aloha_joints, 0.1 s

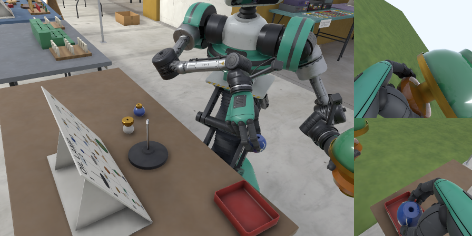R joints 80 -2 -67 85 39 -74 79, 519 231 201, -6 46 -89, 99 13 -1, 43, tips 16 17 124, 24 74 125, 5 75 125, -10 43 56, -22 42 51. L joints 2 37 9 121 148 53 -23, 563 457 243, 100 0 5, 0 -100 4, 80, tips 13 3 125, 23 -91 126, 5 -93 125, -8 -30 77, -22 -42 51. Torso joints 202. Base. Camera 1101 317 618, -72 -42 -55, -53 84 5
[0.043, 0.649, 0.153, 2.109, 2.580, 0.920, -0.408, 0.83, 0.013, 0.003, 0.125, 0.023, -0.091, 0.126, 0.005, -0.093, 0.125, -0.008, -0.030, 0.077, -0.022, -0.042, 0.051, 1.396, -0.026, -1.168, 1.484, 0.681, -1.298, 1.381, 0.45, 0.016, 0.017, 0.124, 0.024, 0.074, 0.125, 0.005, 0.075, 0.125, -0.010, 0.043, 0.056, -0.022, 0.042, 0.051, 0.202, 0.000, 0.000, 0.000]

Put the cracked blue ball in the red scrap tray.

[0.045, 0.648, 0.151, 2.113, 2.578, 0.924, -0.410, 0.68, 0.019, -0.044, 0.122, 0.022, -0.069, 0.125, 0.006, -0.070, 0.122, -0.009, -0.031, 0.080, -0.022, -0.042, 0.050, 1.395, -0.022, -1.166, 1.491, 0.681, -1.298, 1.382, 0.29, 0.017, 0.039, 0.120, 0.023, 0.063, 0.123, 0.005, 0.065, 0.123, -0.010, 0.043, 0.056, -0.022, 0.042, 0.050, 0.202, 0.000, 0.000, 0.059]
